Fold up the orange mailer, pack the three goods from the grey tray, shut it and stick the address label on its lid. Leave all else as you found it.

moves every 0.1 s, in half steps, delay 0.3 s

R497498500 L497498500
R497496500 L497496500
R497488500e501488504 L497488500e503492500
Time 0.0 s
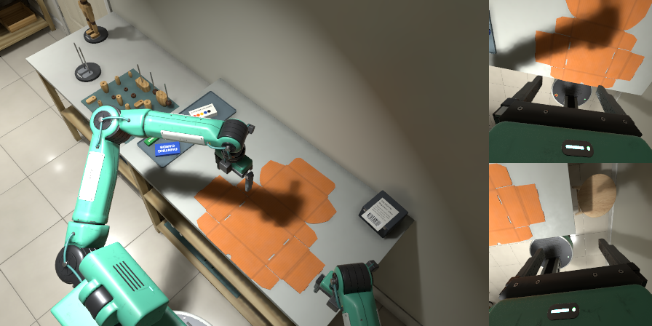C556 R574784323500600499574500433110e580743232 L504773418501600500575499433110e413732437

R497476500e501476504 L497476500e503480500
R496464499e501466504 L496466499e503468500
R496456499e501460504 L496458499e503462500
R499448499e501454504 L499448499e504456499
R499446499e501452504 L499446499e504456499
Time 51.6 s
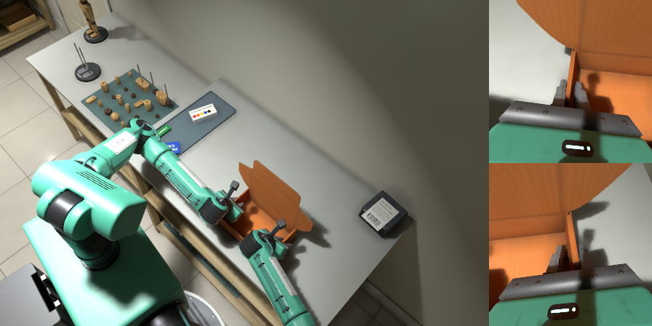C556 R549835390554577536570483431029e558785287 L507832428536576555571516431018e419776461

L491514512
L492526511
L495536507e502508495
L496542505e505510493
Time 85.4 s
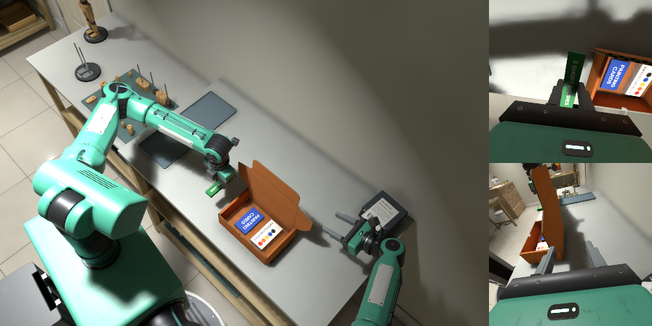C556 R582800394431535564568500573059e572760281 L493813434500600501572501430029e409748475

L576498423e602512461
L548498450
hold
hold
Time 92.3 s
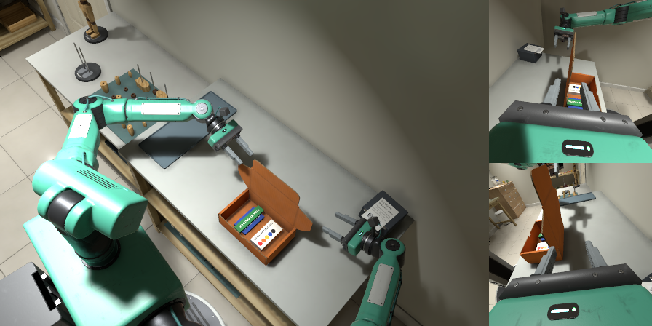C556 R582800394432535564568500573059e572760281 L513779440567534435430500428040e383758470

R480498514 L524498473
R464498530500502500500 L550498446e558512504
R455500539 L566498433498500501500
R460500534498502501500 L560498439
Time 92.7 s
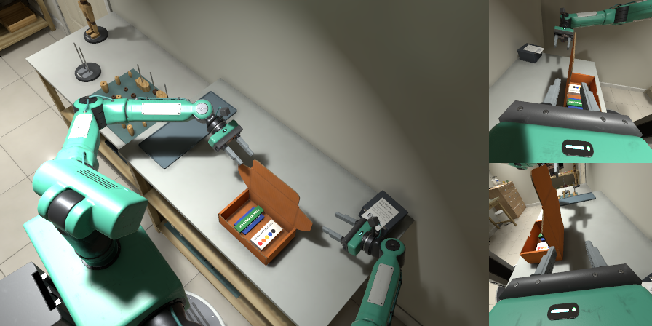C556 R581799394432535564569500573059e572760281 L514779440568534435430500428040e383758470

R472498520 L536498462
L510498485
hold
L497498499500498500460
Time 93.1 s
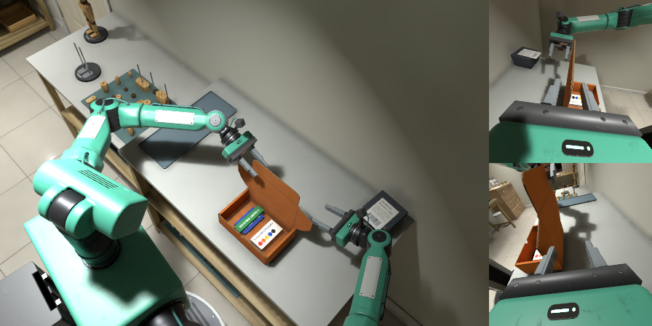C556 R573800402432535565569501572059e572762283 L526779427567534434430499429040e395761470

L499498498
hold
hold
hold
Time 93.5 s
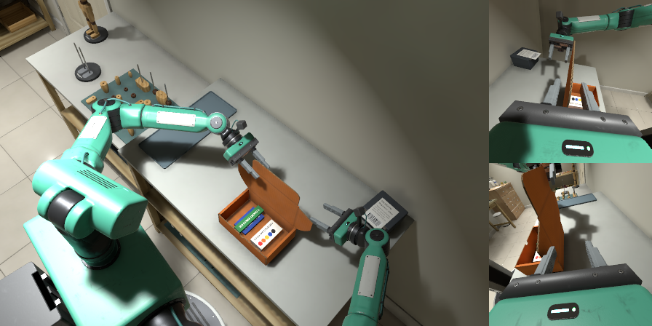C556 R573799402432535565569501572059e571762283 L527779427568534435431499428030e396761470

hold
R498498497
R491498489e502496495
R484498479e502496483
R474496474e500500472
R466498473e498504469
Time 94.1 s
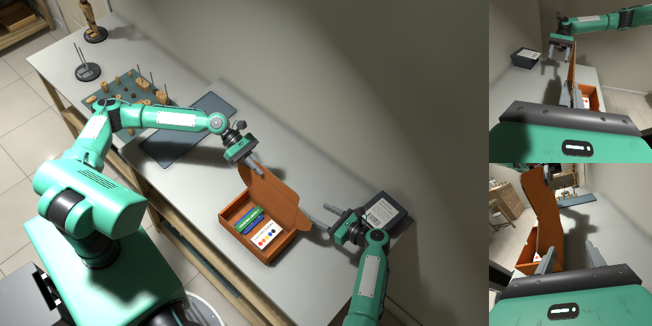C556 R573800402432535565569501572059e571762283 L527779427568534435431499428003e396761470

R458498478e498504471
R451498486501500502497e497504479
R448498497e499502489
R450498505500500500494e499504498 L502498499502498499500
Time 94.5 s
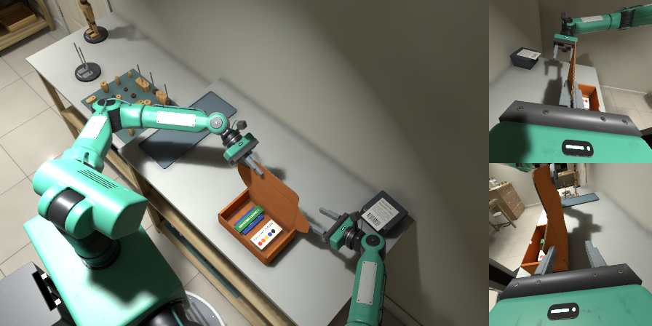C556 R568799398432535565570501572059e572762277 L527779426567534434430499428003e396761470

R451498507e497508504
R454498508500500500494e497506504
R460498511
R468498516500500500492
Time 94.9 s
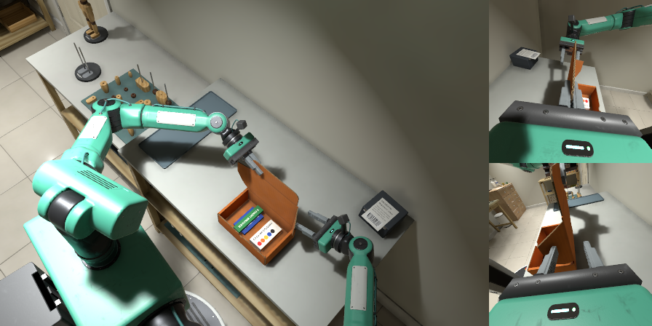C556 R559799396432534565570501572052e571762273 L527779427567534434430499429003e397761470

R476500518
R480498518500500500491
R486498520
R486498520500500500491
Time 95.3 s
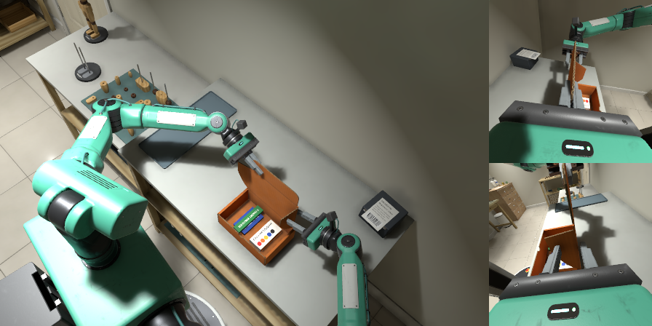C556 R551799399432534565569501572038e571763273 L527779427567534434430499428003e397761470

R490498519
R491498517502500499478
R498498517
R497500515
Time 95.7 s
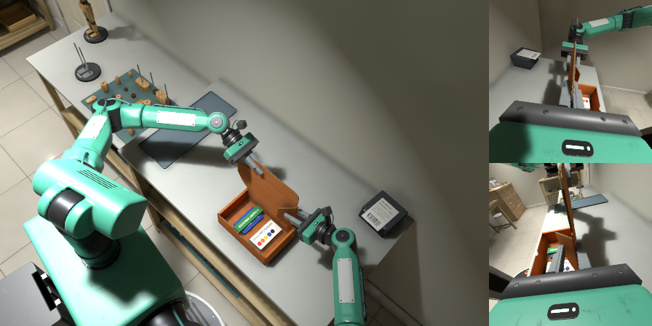C556 R548799403432535565570501572022e571764277 L527779427567534434430499429003e397761470

hold
R495500507
hold
hold
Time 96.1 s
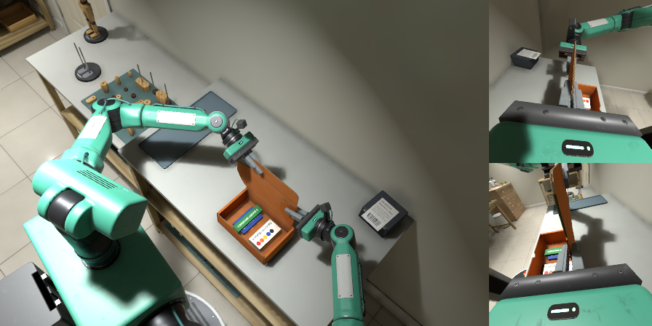C556 R548799406432534565569501572007e571764280 L527779427567535434430500428003e396761470

L501500490500500500517
hold
L502500492
hold
L481498515500500500540
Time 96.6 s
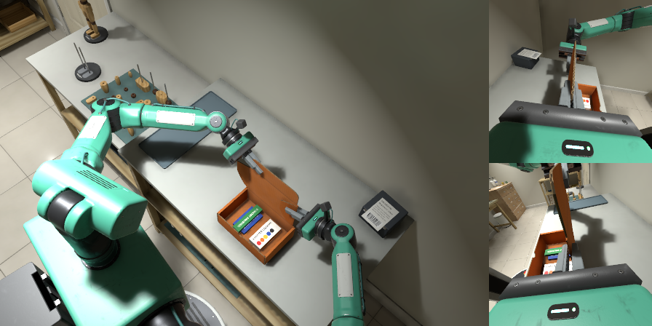C556 R548799406432534565569501572007e570764280 L526779427567535435431500428003e396761470

L450498546
L439502576e444486499
L455506592e466488501
L483522592
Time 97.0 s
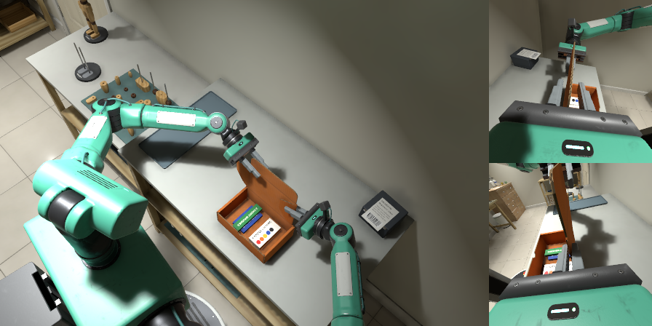C556 R548799407432534565569501572007e570765281 L526779428567535435430500428040e396761470

L508548580
L514574557
R502498499500500500500 L501592530e519538485
L485580506e501528486
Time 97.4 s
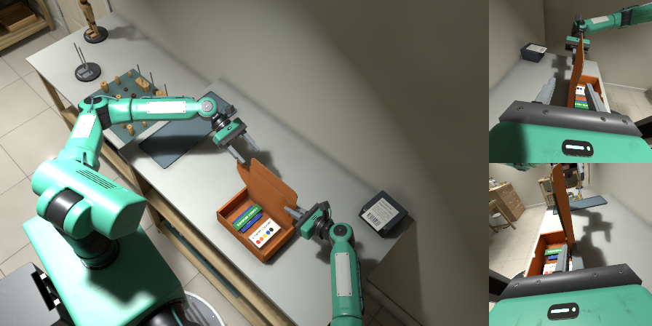C556 R547799407432534565569501572007e570765281 L517781446567535435430500428060e387759470

L478540489
R498498497 L477508476
L473498465
L476498458
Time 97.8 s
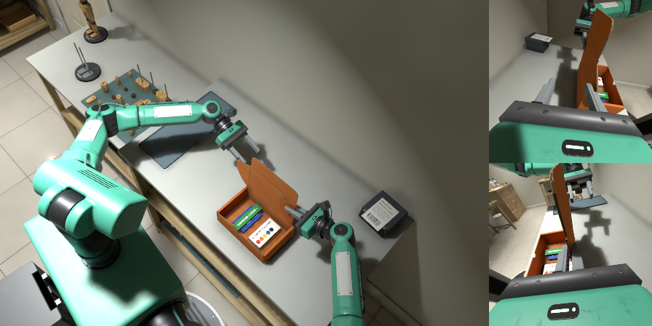C556 R548799407432534565569501572007e570764281 L517798454567534434430499428060e390766467

L484498452
L496498447500500500497
L504498450
L508498449500500500497e510502501
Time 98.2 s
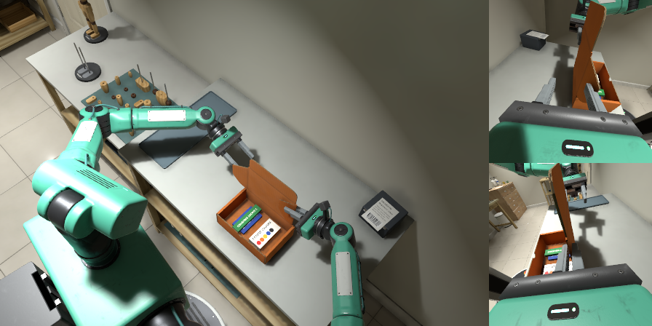C556 R547799407431534564568501573007e570764281 L512799448568535435431500428059e384766466

L508498449
L511498455500500500494
L516498463
L521498472500500500492
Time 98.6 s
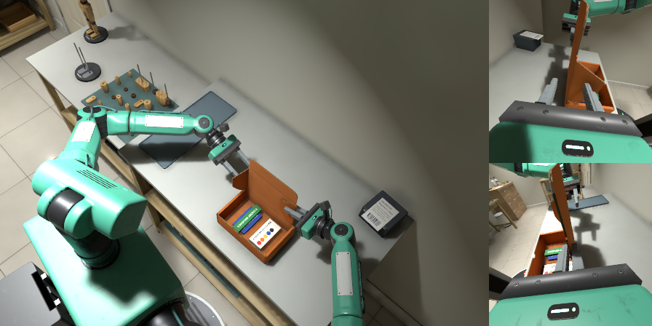C556 R547799407431534564568501573007e570764281 L512799439568535435431500428052e383766466

L520498479
L520498482500500500491
L519498485
L520498486500500500490
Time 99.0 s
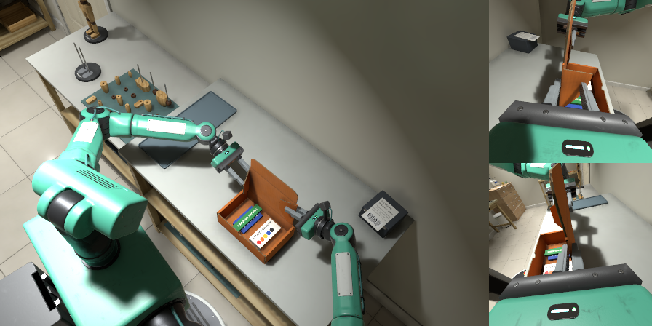C556 R548799407432534564569501572007e570764281 L515799432568535435431500428038e386767466

L519498489
L518498492500502500478
L519498496
L514498497
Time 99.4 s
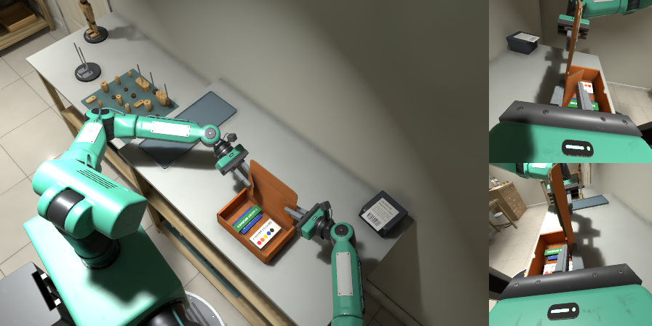C556 R548799406431534564568501573007e570764281 L519799430568535435431500428022e389768466

hold
R493498504
hold
hold
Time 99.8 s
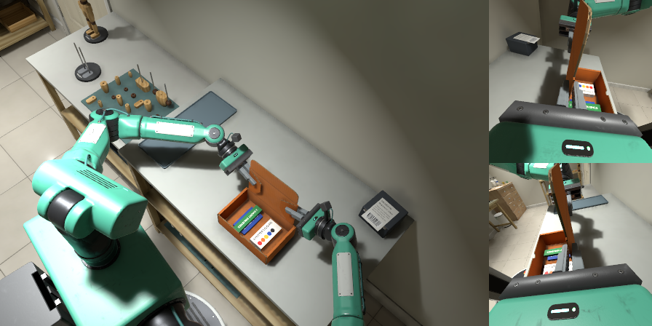C556 R548799406432534564569501573007e570764281 L522799430567535435430499428007e393769466

R492498502500500500523
R494498497502498499540
R502498483502500499533e502496492
R513498470502500499517e504492479
R522498465 Le505498502
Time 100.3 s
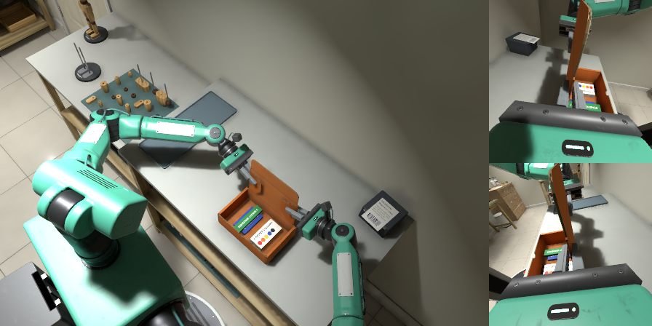C556 R548799406431534564569501573017e570764281 L523799430567535434430499428007e393769466

R529498465500500500500
R543498471
R556494478497500499500
R558462493491500496500
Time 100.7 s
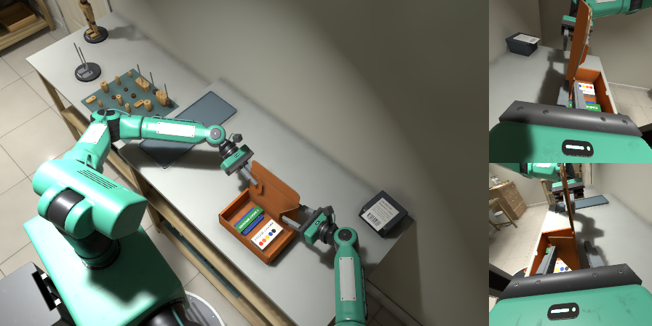C556 R550799402431534564568500573055e571763277 L523799429567535435430500428007e393769466

R550428511483498491500e527436531 L499498498
R530410533477498488500e529420552
R509416552475498489500e522426568
R480432566477498488500e514438586
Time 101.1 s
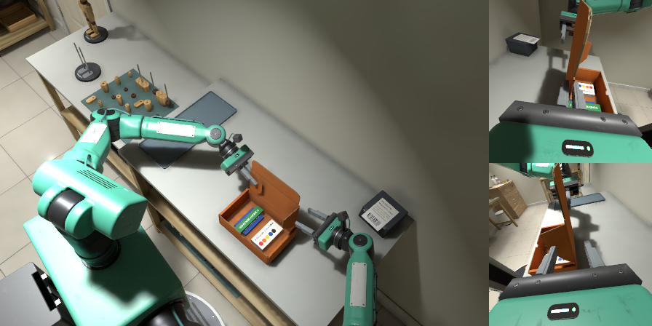C556 R561797397431537563568501573055e572760275 L523799429567535435430500428007e393769466

R460450575477498488500e505442591
R442468576477498488500e498450598
R431482573477498488500e490456600
R422494569477498488500e482462599
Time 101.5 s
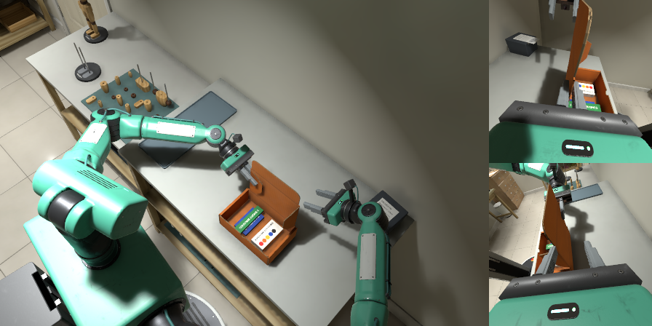C556 R564780408434552555567508574055e577745288 L523799429567535435430500428007e393769466

R421498560478498489500e478464595
R439496525487500493500
R459490489
R472496463
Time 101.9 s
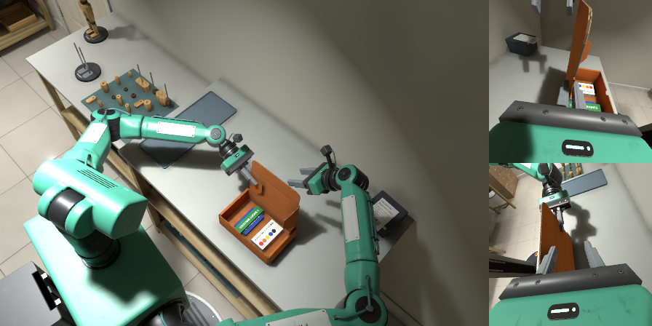C556 R550776424438565544567515573055e576735307 L523799429567535435430500428007e393769466

R473502460500500500500
R470514464494498506500 L500498500498498501500
R470526467488498511500
R474538471485498513500e497522499
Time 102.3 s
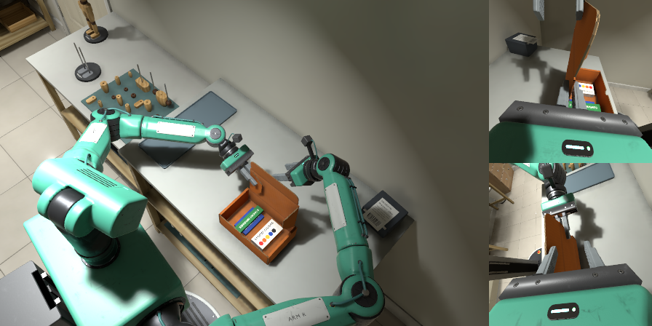C556 R540775425440570540568517572054e575732310 L523799429567535434430500429008e393769466

R480546477485498513497e495522507
R488548484486498512497
R493546488486500512500
R498542492487500510500
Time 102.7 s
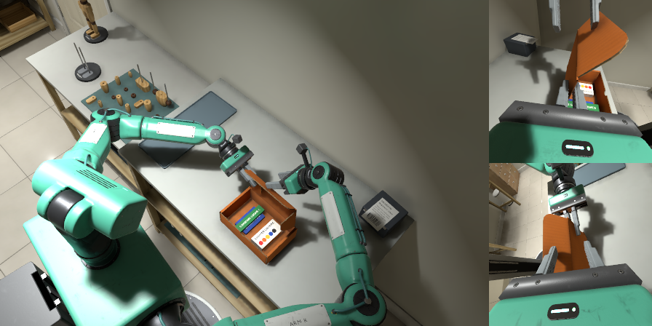C556 R534779419436568535566526570055e576734307 L523800428567535434430500429009e394769466

R500536496491498508500 L499496503500498500521
R501524497494498506500 L490496503500496500500
R501512497498500501497 L480498505500494500530
L470498508
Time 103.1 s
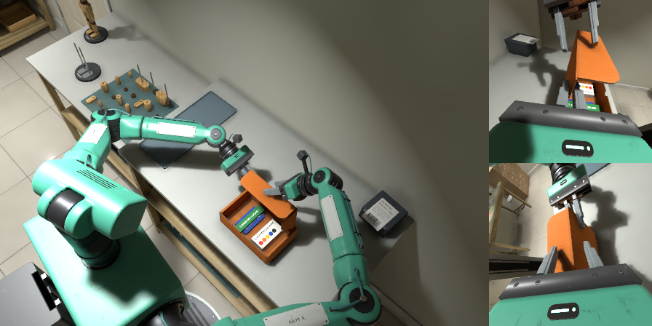C556 R533788417429565528563539567052e574739310 L523799429567534434430500429009e394769466

L466498512502498499505
L466498517
L467498523500500500500e473488501
L470498537e479486503
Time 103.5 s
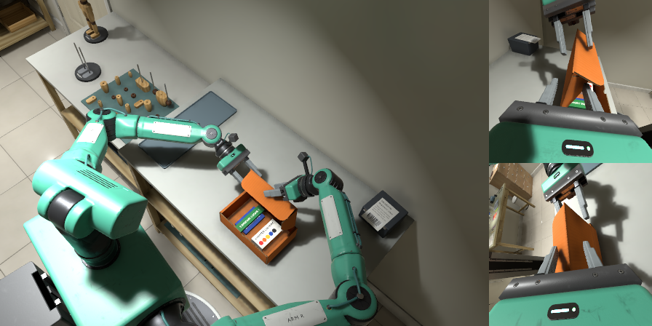C556 R533790417428564526562543566050e573741311 L520799430569534436432500427051e389768466

L479502556501500502540
L505514566502502508540
L533530571506502515535
L557542560507502521500
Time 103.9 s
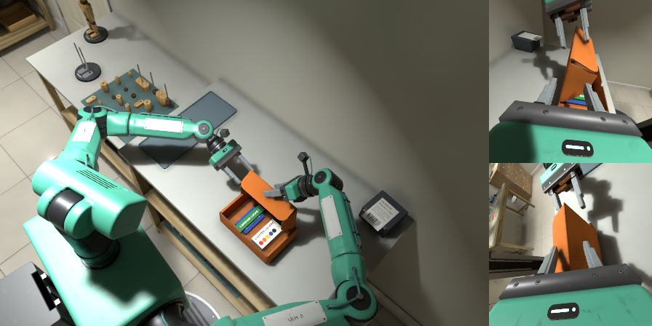C556 R533790417428564526562543566050e573741311 L513799436569535436432501427055e382766466

R501502497 L567552545510502522500e598504507
L572556517509500520500e602506502
L572558494509500520500e600508494
L565556465509500520500e593508489
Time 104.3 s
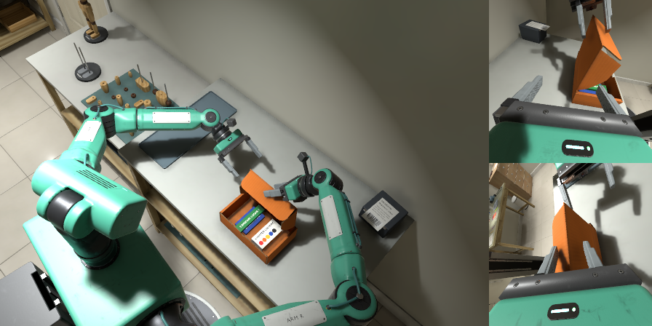C556 R533790417428564526562543566051e573741311 L518805450565543437431497428110e392766467

L559552446509502520500e584506487
L556550436509502520500e582506483
L559546437509500520500e587504479
L560538436508500518500e589500475
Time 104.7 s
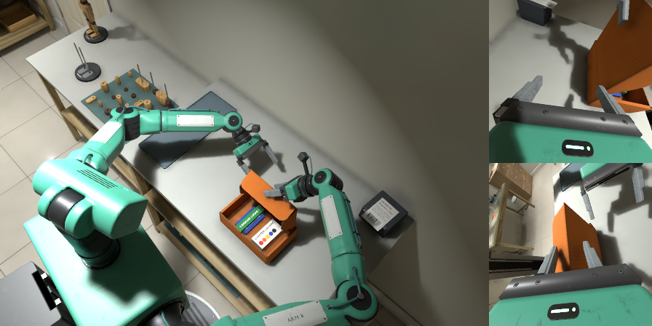C556 R533790417428564526562543566050e573741311 L533817450557555439431491428110e411768467

L559530437508502518500
L536518459
L512504484503500505500
hold
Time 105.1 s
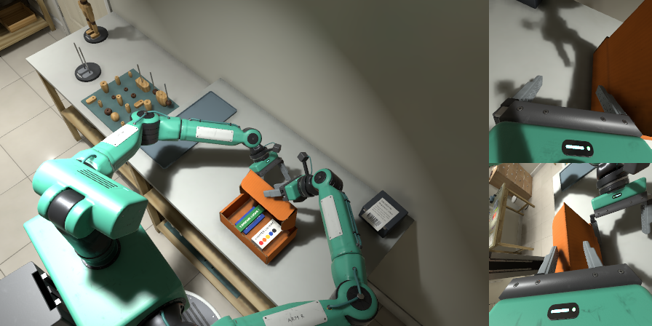C556 R533790417428564526562543566050e573741311 L545827437547566441432485428110e428768463

L497496499
R499504498502500499495
R494504494508502493500 L497498490500504500500
R489506488514504488500 L494498485500506500500
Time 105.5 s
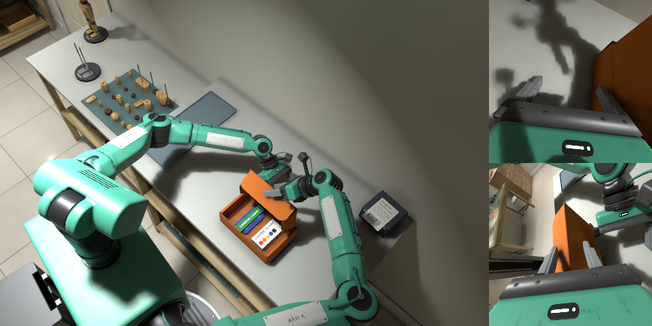C556 R533790417428564526562543566050e573741311 L550830432543570443433483428110e435768461

R486508483516504484500 L495498487499506498500
R485510481516504484500e511490466
R480514477520502479500
R476520474525502475500
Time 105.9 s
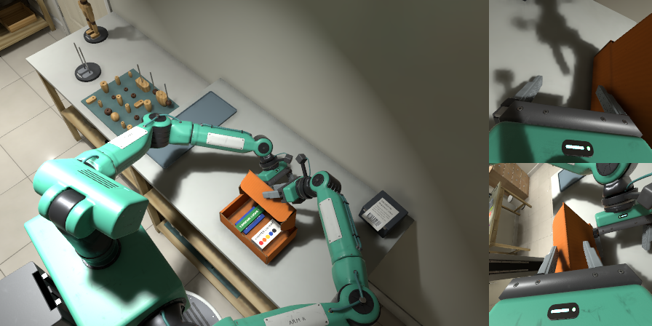C556 R532791416431566530564537567050e574741308 L550830431542570442431482430110e436768460

R474524471527500471500
R475528473529500470500
R478532473527500471497
R479536475527500471500e505486476
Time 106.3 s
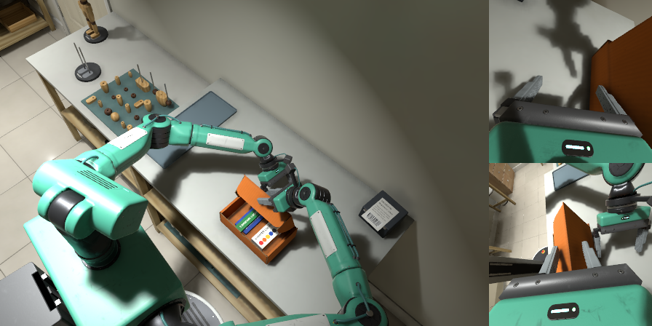C556 R528792412441569541570518569047e577738300 L549830430541569441430483431110e436768460

R483538478528500468500e504488482 L499498498
R484540479529500470500e501506481
R483542482528500473500
R484542484526500474500 L497500495501500502500
